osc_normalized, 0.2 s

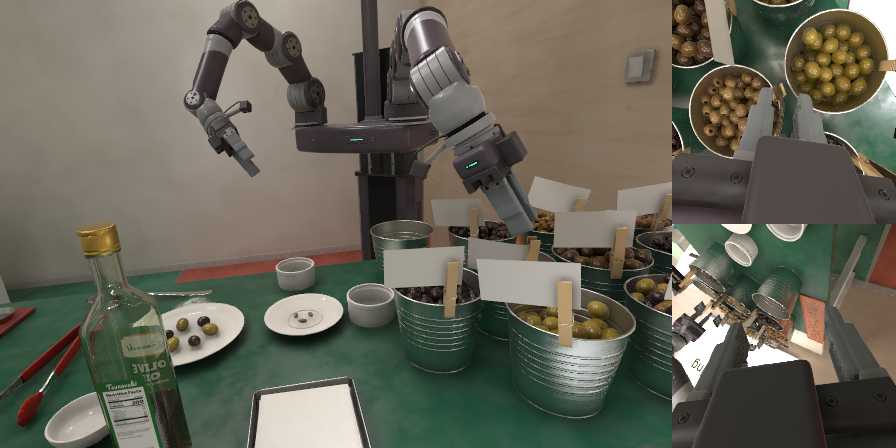R 456 -45 271, -3 73 -68, -61 -55 -57, 72. L 513 589 216, -16 48 -87, 99 3 -17, 22. Camera 1052 690 376, -75 -60 -29, -61 79 -7

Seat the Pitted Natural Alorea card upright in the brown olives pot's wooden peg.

[-0.001, -0.002, 0.000, 0.000, 0.000, 0.000, -0.54, 0.010, -0.107, -0.082, 0.027, 0.003, -0.020, 0.53]
